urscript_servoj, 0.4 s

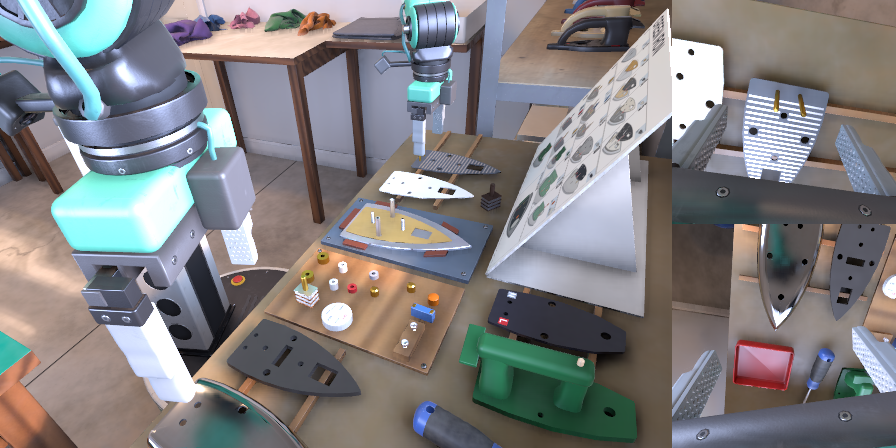R joints 20 102 -47 109 93 -61 12, 385 -601 1040, 0 0 -100, 0 100 0, 110. L joints 73 17 -111 87 -106 64 -124, 532 30 860, -1 0 -100, 35 94 -1, 91. Torso joints 801. Base. Camera 528 -794 1254, -20 79 -58, 98 17 -11
servoj([0.3422, 1.7794, -0.8227, 1.9024, 1.6159, -1.0620, 0.2021]) # right
rq_move(0) # right
servoj([1.2704, 0.2953, -1.9444, 1.5151, -1.8535, 1.1096, -2.1629]) # left
rq_move(44) # left
set_torso([0.801])
set_base([0.000, 0.000, 0.0000])

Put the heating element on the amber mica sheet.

servoj([0.3422, 1.7789, -0.8221, 1.9026, 1.6153, -1.0628, 0.2024]) # right
servoj([1.2315, 0.2698, -1.9582, 1.4465, -1.8686, 1.0789, -2.1975]) # left
